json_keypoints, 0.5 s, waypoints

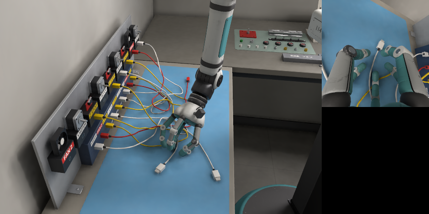R 594 38 33, 53 55 -65, 55 -80 -23, 49, tips 0 -32 146, 32 -10 147, 19 26 147, -19 27 141, -31 -10 146. Camera 723 708 688, -10 -80 -59, -99 14 -1
{"arm": {"points": [530.3, -28.5, 110.6, 574.9, 65.1, 41.1, 612.7, 10.1, 25.2], "thumb": [0.0, -32.2, 146.3], "index": [31.7, -9.9, 146.6], "middle": [19.0, 25.9, 146.8], "ring": [-19.0, 26.8, 141.1], "little": [-31.2, -9.7, 146.3]}}

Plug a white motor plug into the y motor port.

{"arm": {"points": [530.2, -30.0, 120.8, 573.0, 66.6, 52.3, 614.8, 5.4, 34.5], "thumb": [0.0, -32.3, 146.3], "index": [31.7, -10.0, 146.5], "middle": [19.0, 26.1, 146.8], "ring": [-26.2, 36.0, 148.2], "little": [-30.8, -10.4, 146.3]}}
